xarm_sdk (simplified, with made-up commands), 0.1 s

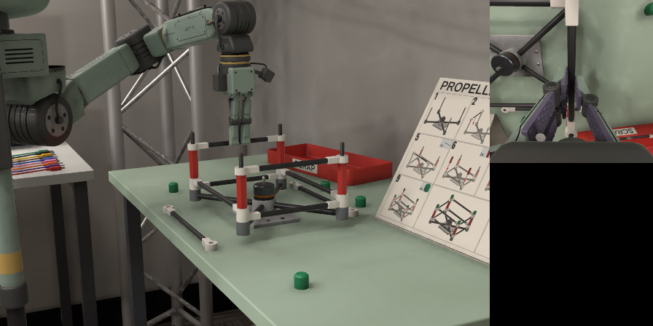R 576 -224 144, 0 0 -100, 22 98 0, 9. Base. Camera -239 -1395 389, 57 80 -21, 81 -58 -3
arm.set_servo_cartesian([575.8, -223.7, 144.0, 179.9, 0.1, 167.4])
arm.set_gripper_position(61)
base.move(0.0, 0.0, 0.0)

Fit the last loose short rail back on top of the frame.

arm.set_servo_cartesian([575.9, -223.7, 143.9, 179.8, 0.1, 167.4])
arm.set_gripper_position(147)
